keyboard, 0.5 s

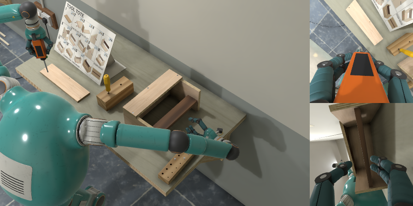R 122 1512 1174, -71 5 70, -6 99 -13, 42, tips 0 -30 145, 12 29 147, -12 29 147. L -562 1269 1426, 0 100 -1, 100 0 4, 35, tips 0 26 144, 12 -26 146, -12 -26 146. Base. Camera 1605, -2 76 65, 100 3 0

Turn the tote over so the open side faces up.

R> a28 f16 w11 i6 q2 l2 L> x15
